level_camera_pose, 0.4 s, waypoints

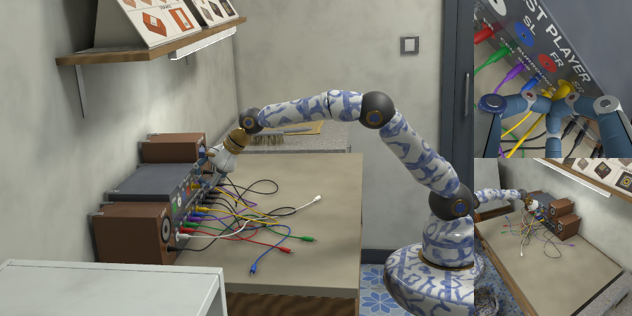R -148 550 1490, -64 76 14, -8 -24 97, 0, tips 0 -10 133, 3 2 129, -9 6 133. Base. Camera 687, -3 30 95, 100 8 0
R463638622436576514492476597000t500500500i500500500m500500500 B500500500

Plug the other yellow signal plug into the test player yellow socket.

R464637622436575514493476597024t500524478i476486471m530482464 B500501500
